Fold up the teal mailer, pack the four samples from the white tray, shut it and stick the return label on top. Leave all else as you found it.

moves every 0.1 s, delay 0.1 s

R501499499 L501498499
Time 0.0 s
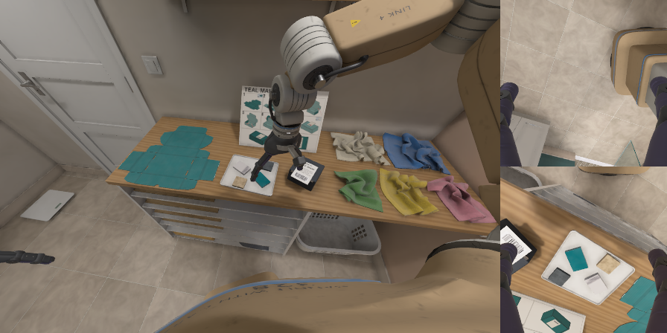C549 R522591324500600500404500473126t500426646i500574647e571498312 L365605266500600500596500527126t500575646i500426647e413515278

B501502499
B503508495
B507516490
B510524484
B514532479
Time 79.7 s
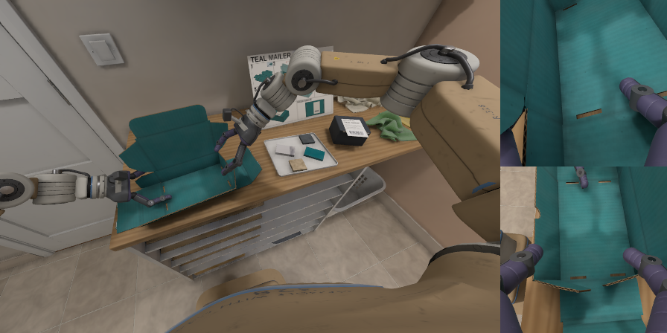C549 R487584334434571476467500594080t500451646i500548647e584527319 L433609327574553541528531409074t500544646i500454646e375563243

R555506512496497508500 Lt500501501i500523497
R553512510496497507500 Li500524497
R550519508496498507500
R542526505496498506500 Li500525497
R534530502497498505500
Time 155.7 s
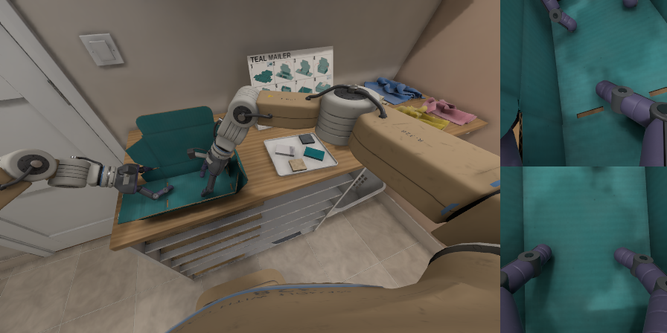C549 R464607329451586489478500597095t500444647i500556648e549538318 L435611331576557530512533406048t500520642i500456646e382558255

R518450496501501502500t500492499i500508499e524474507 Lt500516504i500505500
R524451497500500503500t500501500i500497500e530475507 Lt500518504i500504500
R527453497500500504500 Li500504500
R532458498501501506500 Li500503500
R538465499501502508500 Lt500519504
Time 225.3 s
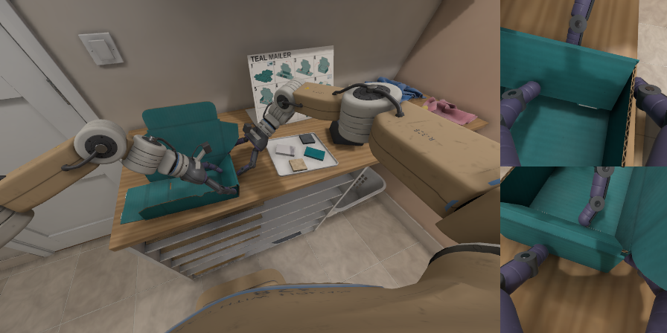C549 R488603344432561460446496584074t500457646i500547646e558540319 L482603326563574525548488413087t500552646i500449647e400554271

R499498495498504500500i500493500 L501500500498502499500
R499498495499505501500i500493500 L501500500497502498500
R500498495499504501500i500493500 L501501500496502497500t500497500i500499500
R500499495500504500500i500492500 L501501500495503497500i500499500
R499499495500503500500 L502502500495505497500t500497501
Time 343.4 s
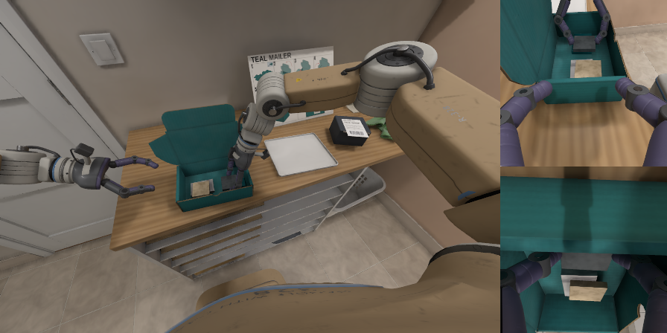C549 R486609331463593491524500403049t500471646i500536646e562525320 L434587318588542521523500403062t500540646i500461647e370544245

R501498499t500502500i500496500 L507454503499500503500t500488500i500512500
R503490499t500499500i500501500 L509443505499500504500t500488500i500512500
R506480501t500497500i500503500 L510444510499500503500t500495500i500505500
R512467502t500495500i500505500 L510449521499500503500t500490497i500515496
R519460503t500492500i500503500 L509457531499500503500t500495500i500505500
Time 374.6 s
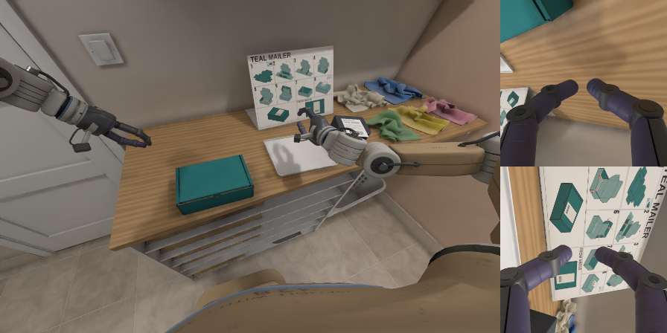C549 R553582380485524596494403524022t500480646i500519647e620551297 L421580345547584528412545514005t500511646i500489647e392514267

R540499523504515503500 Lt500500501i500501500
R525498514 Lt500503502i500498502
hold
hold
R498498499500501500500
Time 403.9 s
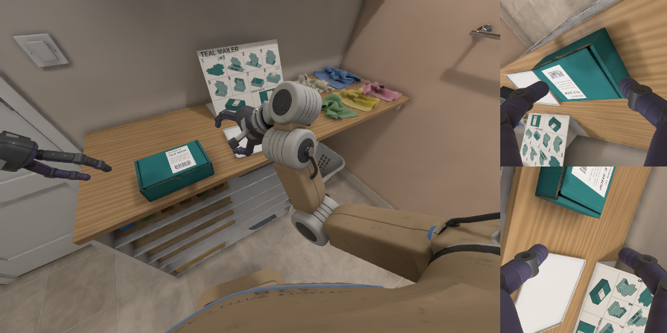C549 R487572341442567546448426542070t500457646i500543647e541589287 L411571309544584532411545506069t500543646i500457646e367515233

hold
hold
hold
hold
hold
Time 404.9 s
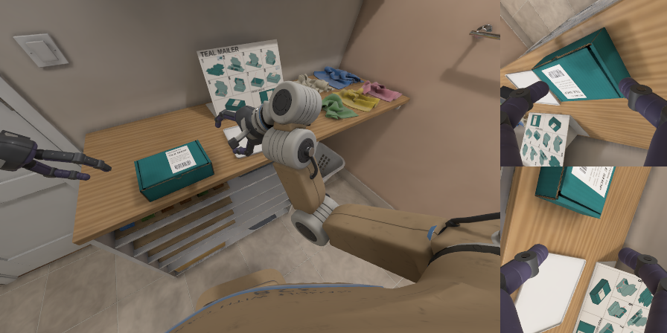C549 R487572341442567546448426542070t500457646i500543647e541589287 L411571309544584532411545506069t500543646i500457646e367515233

done
